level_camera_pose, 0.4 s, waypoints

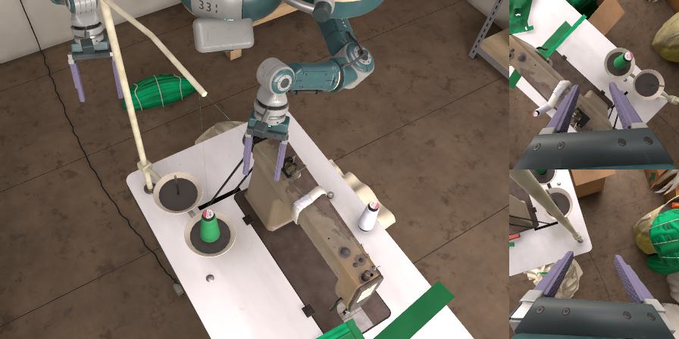R -339 941 849, 6 93 -37, -99 0 -15, 80. L 49 933 627, -8 93 -36, -98 0 20, 58. Camera 1268, 3 83 56, 100 -4 0
R415735462506593463401500485080 L512733407492593464402500520058

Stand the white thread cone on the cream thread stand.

L549740419503594465400500492058
